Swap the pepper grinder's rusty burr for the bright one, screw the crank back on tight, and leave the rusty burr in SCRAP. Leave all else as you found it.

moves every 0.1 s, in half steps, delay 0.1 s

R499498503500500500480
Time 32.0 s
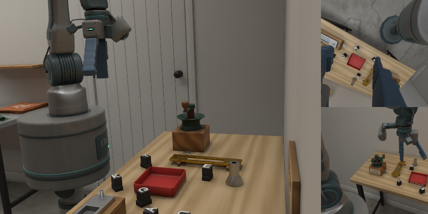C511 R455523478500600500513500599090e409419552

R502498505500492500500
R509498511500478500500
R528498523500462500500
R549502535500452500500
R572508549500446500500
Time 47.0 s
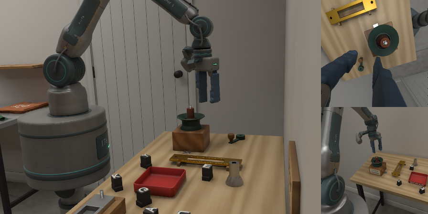C511 R532553529501600500445500584045e455434549

R443502495500514500500
R471514498
R489514500
R496510502
hold
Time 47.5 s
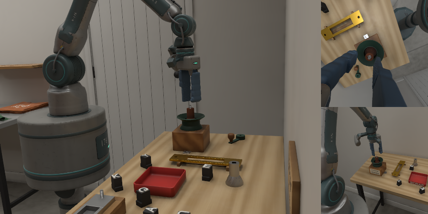C511 R520553528501600500453500589045e447430550

R498500501
hold
hold
R498508501
R498518501500502500500
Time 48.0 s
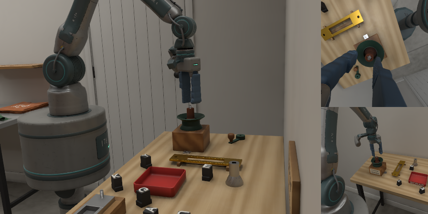C511 R520554528501600500453500588045e448430550

R498530501
R499534503
R498534501
R497528499
R499518498
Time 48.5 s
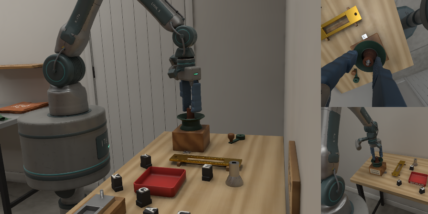C511 R520562528500600500454500589045e452432548

R499510498
hold
R500500500
R498498501500500500460
R498498501500500500460
R498496501500500500460
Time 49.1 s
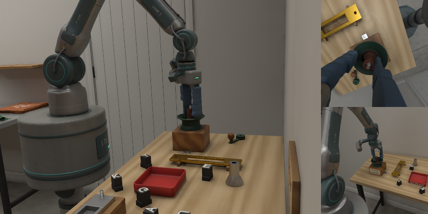C511 R520565527500600500454500589045e454434548

R498496501500500500460
R498498501500500500475
hold
hold
hold
R498490501
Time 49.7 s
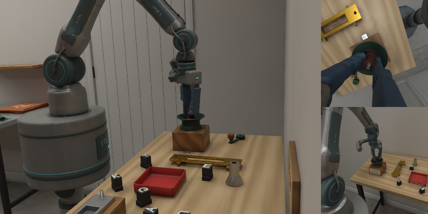C511 R520565527500600500454500589025e454434547

R498478501
R498454501
R496432502
R498410501
R497404499
